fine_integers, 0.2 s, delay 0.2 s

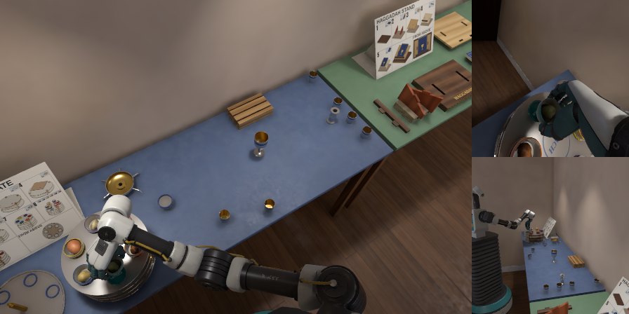R 637 -99 205, -1 1 -100, 27 96 1, 52, tips 15 14 124, 22 81 125, 4 82 126, -13 75 122, -28 77 109. Base. Camera 217 35 1268, 16 -50 -85, -95 -33 2
63658,-9950,20510,-4207,-31063,-112,5243,1483,1393,12422,2157,8080,12521,411,8192,12560,-1262,7512,12174,-2769,7726,10927,0,0,0

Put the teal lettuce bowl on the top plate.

63875,-8475,19481,-3047,-31284,-15,3744,1581,3165,12131,2099,7063,12413,376,7435,12439,-1264,7574,12169,-2769,7709,10927,-3,-3,2
